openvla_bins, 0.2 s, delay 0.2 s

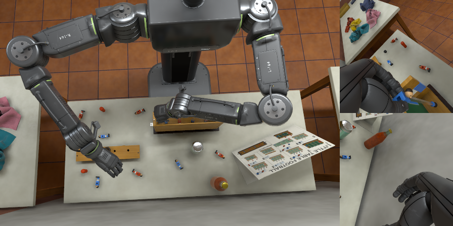R -219 193 939, -15 50 85, 90 43 -10, 50, tips 13 8 105, 17 71 106, 3 70 106, -10 71 102, -23 73 91. L -19 0 1056, 18 21 96, 98 -2 -18, 10, tips 12 -26 105, 17 -48 106, 4 -49 105, -10 -44 102, -24 -45 92. Base. Camera 1946, 0 -21 -98

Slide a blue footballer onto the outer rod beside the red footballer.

128 128 128 128 128 128 156 128 128 128 128 128 128 128 128 128 128 128 128 128 128 128 128 128 128 128 128 128 0 128 128 128 128 128 128 128 128 128 128 128 128 128 128 128 128 128 128
